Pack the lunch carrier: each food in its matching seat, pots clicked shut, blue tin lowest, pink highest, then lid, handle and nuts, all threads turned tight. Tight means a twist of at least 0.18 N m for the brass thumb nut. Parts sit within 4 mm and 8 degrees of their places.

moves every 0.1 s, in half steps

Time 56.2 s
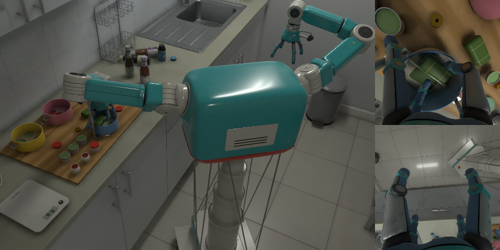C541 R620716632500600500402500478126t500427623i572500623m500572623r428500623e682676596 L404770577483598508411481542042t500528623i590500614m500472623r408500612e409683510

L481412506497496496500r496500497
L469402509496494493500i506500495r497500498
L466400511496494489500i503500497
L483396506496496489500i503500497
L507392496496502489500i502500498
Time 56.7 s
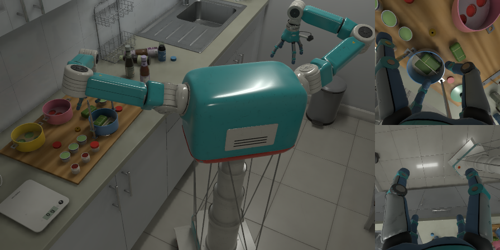C541 R620716632500600500402500478126t500427623i572500623m500572623r428500623e682676596 L398744579490599504408489539043t500528623i595500610m500472623r404500609e411675507

L525390491495506487500
L529398490495506487500r499500499
L523420493494504489500
L513446495494502493500
L508472498
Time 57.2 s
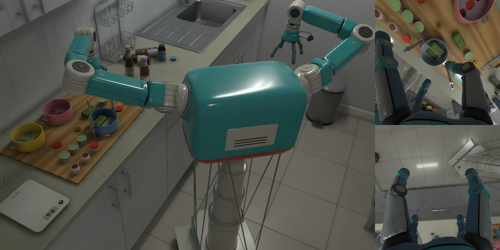C541 R620716632500600500402500478126t500427623i572500623m500572623r428500623e682676596 L404723577499600500410500543043t500528623i596500609m500472623r405500610e413671505

L502490498500500498500
L500498498
hold
hold
hold
B501500497
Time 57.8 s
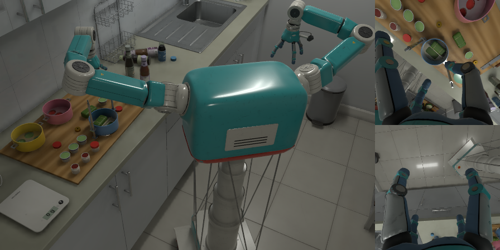C541 R620716632500600500402500478126t500427623i572500623m500572623r428500623e682676596 L404723577500600500410500543043t500528623i596500609m500472623r405500610e413671505

B502500488
B505500474
R502498498 L502498502 B508499460
B510498448
R502500502 B512498438
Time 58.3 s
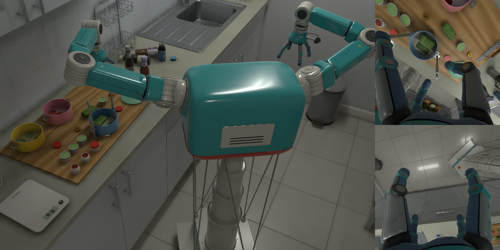C541 R627715628500600500401500486126t500427623i572500623m500572623r428500623e687676585 L408723592500600500413500550043t500528623i596500609m500472623r405500610e411671524

L500498502 B514497432
B515495430
B515493430
R502498500 B516492433
B516490441
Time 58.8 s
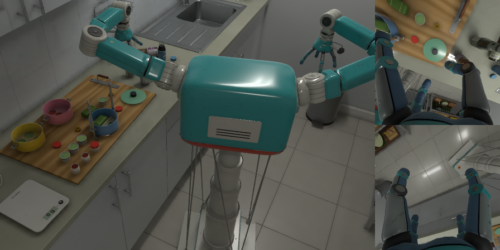C541 R651716611500600500401500515126t500427623i572500623m500572623r428500623e696676552 L431723639500600500431500573043t500528623i596500609m500472623r405500610e414671575

B513488451
B511487459
R498496498 B508485469
L500498498 B505483481
L497498496 B502482488
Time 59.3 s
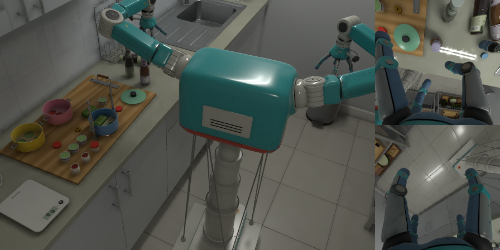C541 R665716598500600500407500536126t500427623i572500623m500572623r428500623e697676532 L456723672500600500448500585043t500528623i596500609m500472623r405500610e424671608

R497496496 B499481497
R497496496 B494480501
B484481501
L497496495 B473482493
B462485482
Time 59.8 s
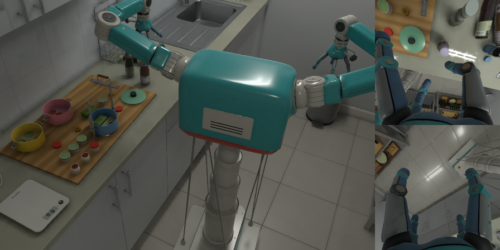C541 R663716599500600500405500533126t500427623i572500623m500572623r428500623e696676533 L451724666500600499445500584043t500528623i596500609m500472623r405500610e420671597

B453486483
L497496496 B445487485
B439488487
B434489488
L499496494 B433491488
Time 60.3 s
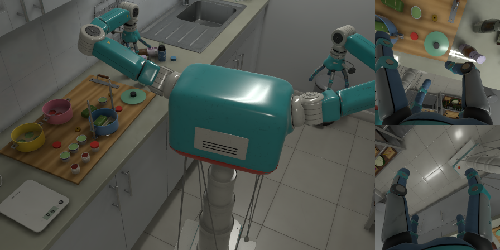C541 R652716572500600500405500530126t500427623i572500623m500572623r428500623e687676509 L438723633500600500443500582043t500528623i596500609m500472623r405500610e410671565

R500498498 B433492489
B434493489
B438495488
B445496488
B454496490
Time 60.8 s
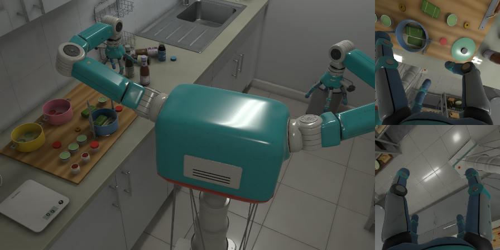C541 R642715544500600500404500528126t500427623i572500623m500572623r428500623e678676481 L426723601500600500441500581043t500528623i596500609m500472623r405500610e399671531

B464496491
B475496489
B487496486
hold
hold
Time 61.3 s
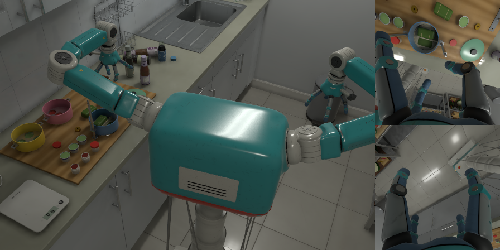C541 R638715531500600500404500528126t500427623i572500623m500572623r428500623e674676469 L423723588500600500442500581043t500528623i596500609m500472623r405500610e396671522

hold
hold
hold
hold
hold
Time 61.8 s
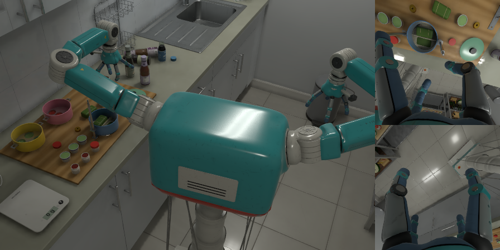C541 R638716530500600500404500529126t500427623i572500623m500572623r428500623e674676469 L424723589500600500442500582043t500528623i596500609m500472623r405500610e396671523

hold
hold
L493502516500502500500t500501500m500499500 B500500500
L486508540500504500500t500506500m500495500
L477514566500506500500
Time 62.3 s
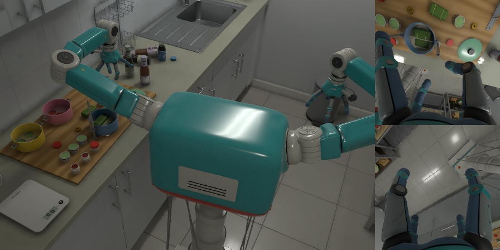C541 R639716530500600500404500529126t500427623i572500623m500572623r428500623e674676469 L423724592500600500443500582044t500529623i596500609m500471623r405500610e397674526

L469518578500506500500m500496500
L464538571500506500500
L459562558500508500500
L455582546502508502500
L453592539502508502500
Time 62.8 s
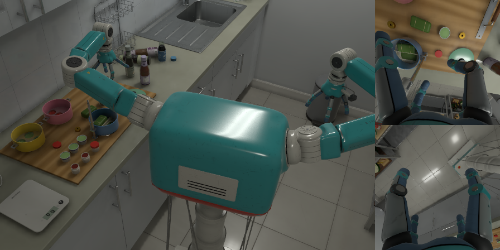C541 R639716530500600500404500529126t500427623i572500623m500572623r428500623e674676469 L414735610501600499449501586053t500534623i596500609m500467623r405500610e400688540

L454596534500508502500
L455596530500506500500
L459594527502506500500
L462588522502506502500
L473566516500504502500
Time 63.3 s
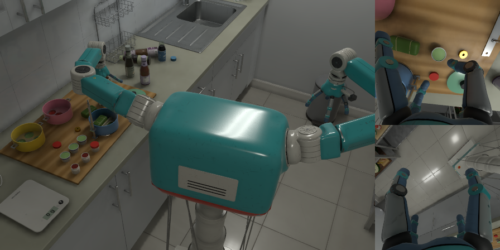C541 R638716530500600500404500529126t500427623i572500623m500572623r428500623e674676469 L402763620500600500455500589054t500534623i596500609m500467623r405500610e404702548

L486544509
L495520503
L498506498
L500498498
hold
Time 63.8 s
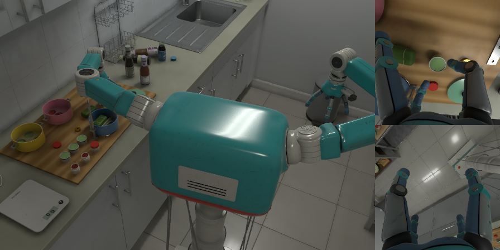C541 R638716530500600500404500529126t500427623i572500623m500572623r428500623e674676469 L400770621500600500455500589054t500534623i596500609m500467623r405500610e407706550

hold
hold
hold
hold
L500518498502502500500
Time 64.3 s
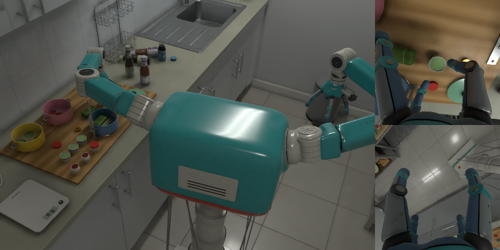C541 R638716530500600500404500529126t500427623i572500623m500572623r428500623e674676469 L400770621500600500455500589054t500534623i596500609m500467623r405500610e406706550

L498540498
L498548498
L498540498t500495500m500505500
L502524498t500494500m500506500
L500508498t500494500m500506500
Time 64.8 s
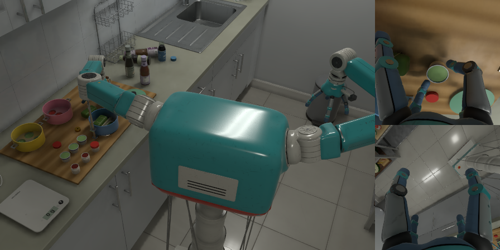C541 R639716530500600500404500529126t500427623i572500623m500572623r428500623e674676469 L400780621500600500456500590047t500530624i596500609m500470624r405500610e408711550

Lt500494500m500506500
Lt500494500m500506500
Lt500494500m500506500
Lt500497498m500505498r499500499
Lt500494497i497500503m500510496r501500501
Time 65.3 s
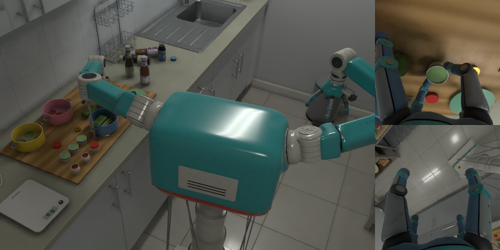C541 R639716530500600500404500529126t500427623i572500623m500572623r428500623e674676469 L400780621500600501456500590038t500525624i596500609m500474624r405500610e408711551

Lt500492497i495500504m500512495r504500504
Lt500491497i495500504r506500505
Li495500504r506500505
Li495500504r505500504
Li495500504r505500503
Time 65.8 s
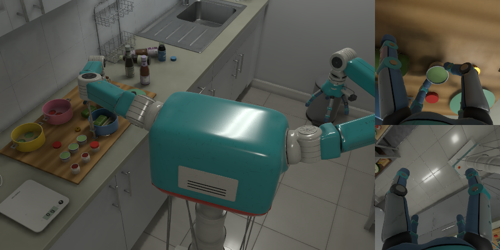C541 R638716530500600500404500529126t500427623i572500623m500572623r428500623e674676469 L400780621500600501456500590036t500525623i591500613m500475623r411500614e408711551

L500496498i494500504
Li494500504r502500501
L498496498r505500503
Li496500502r506500503
hold
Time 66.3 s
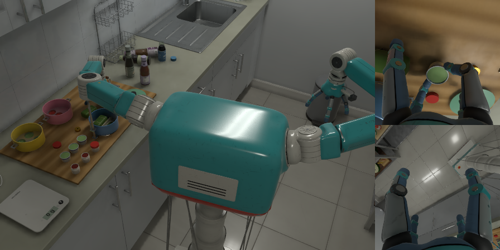C541 R638716530500600500404500529126t500427623i572500623m500572623r428500623e674676469 L399780621500600501456500590036t500525623i581500619m500475623r420500620e408711550

hold
L502484498i497500501r504500502
L502470500
L505456503i496500502
L512456508
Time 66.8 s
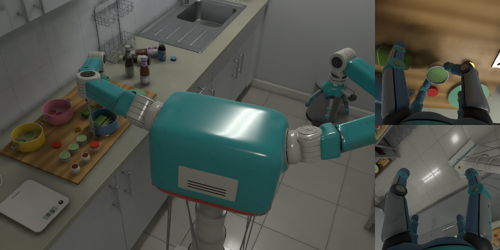C541 R638716530500600500404500529126t500427623i572500623m500572623r428500623e674676469 L400775622500600501456500590036t500525623i578500621m500475623r424500622e407708550

L523482513
L530512516
L523528512
L507526505
L500522500
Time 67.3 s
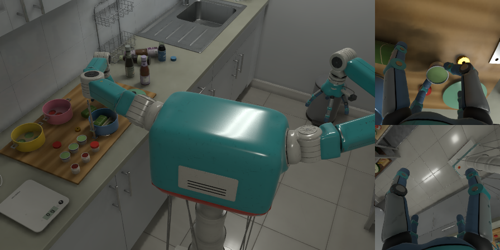C541 R639716530500600500404500529126t500427623i572500623m500572623r428500623e674676469 L405778625500600501456500590036t500525623i576500622m500475623r424500622e410710553

L500516498t500494498m500509497
L500510498t500498499m500503499
Lt500501500m500499500
L500498498t500502500m500498500
Lt500503500m500497500
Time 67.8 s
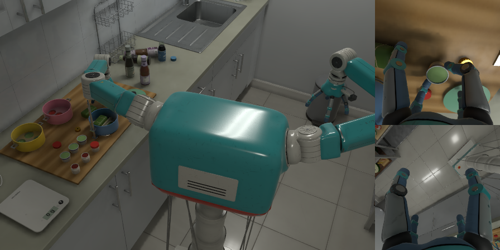C541 R638716530500600500404500529126t500427623i572500623m500572623r428500623e674676469 L405780625500600500456500590040t500527624i576500622m500473624r424500622e411712553

Lt500504500m500496500
Lt500506500i510500495m500494500r490500495
Lt500504500i512500493r488500493
Li514500491r489500493
Li512500491m500499500r490500493
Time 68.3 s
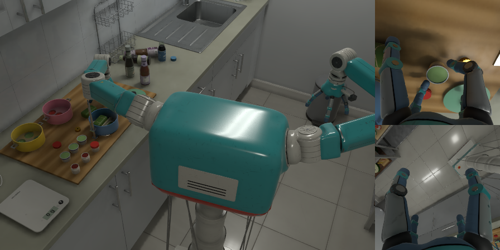C541 R638716530500600500404500529126t500427623i572500623m500572623r428500623e674676469 L405780625500600501456500590052t500533624i589500615m500467624r413500616e411712553

L500480500r490500493
L500458498500502500500t500499500i505500496m500501500
L495428495500520500500i503500497
L487402488500544500500r498500498
L482386483500564500500i501500499
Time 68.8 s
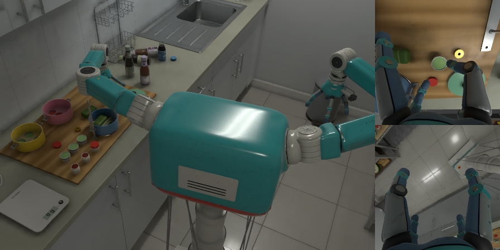C541 R638716530500600500404500529126t500427623i572500623m500572623r428500623e674676469 L403763623500600501476499597051t500532624i596500609m500468624r405500610e408705551

L480378482498578498500
L477380480498584498500
L475386479500588500500
L476404474500592500500
L476424472498594500500
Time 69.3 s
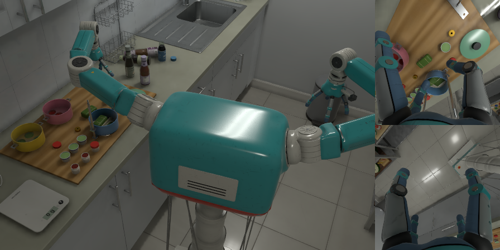C541 R639716530500600500404500529126t500427623i572500623m500572623r428500623e674676469 L397735617500600500554500584050t500532624i596500608m500468624r405500610e403691546

L478462472498588500500
L480502472500584498500
L479546468500586498500
L478578462500590500500
L479592459500592500500
